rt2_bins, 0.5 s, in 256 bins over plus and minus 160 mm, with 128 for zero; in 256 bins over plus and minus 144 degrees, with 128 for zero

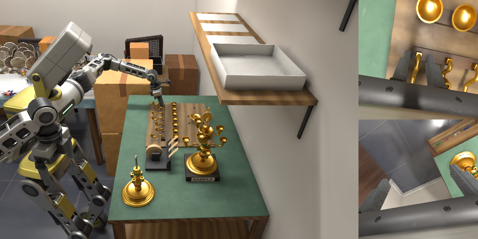R 280 -319 348, 0 0 -100, 0 100 0, 110. L 362 598 37, 28 7 -96, 25 -97 0, 28. Base. Camera 735 -818 966, -14 80 -58, 98 21 5

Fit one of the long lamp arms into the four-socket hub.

0 128 128 128 128 128 128 0 128 128 128 128 128 128 255 128 128 128
